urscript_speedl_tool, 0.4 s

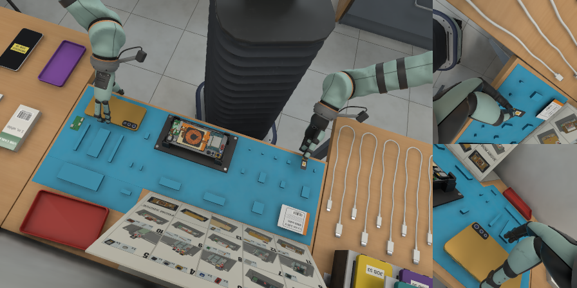R -229 685 371, 1 100 0, -32 0 -95, 81, tips 12 -8 104, 18 85 105, 3 86 106. L 292 683 238, -45 6 -89, 5 -99 -9, 0, tips 14 -35 104, 14 -44 105, 5 -38 52. Base. Camera 724, 7 93 36, 100 -8 0

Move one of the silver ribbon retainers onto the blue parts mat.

speedl(in_tool([0.000, 0.000, -0.040, 0.00, 0.00, 0.00]), a=5) # right
rq_move(0) # right
set_thumb([0.000, 0.000, 0.000]) # right
set_index([0.000, 0.000, 0.000]) # right
set_middle([0.000, 0.000, 0.000]) # right
speedl(in_tool([0.000, 0.000, 0.000, 0.00, 0.00, 0.00]), a=5) # left
rq_move(255) # left
set_thumb([0.000, 0.000, 0.000]) # left
set_index([0.000, 0.000, 0.000]) # left
set_middle([0.000, 0.000, 0.000]) # left
set_base([0.000, 0.000, 0.000])
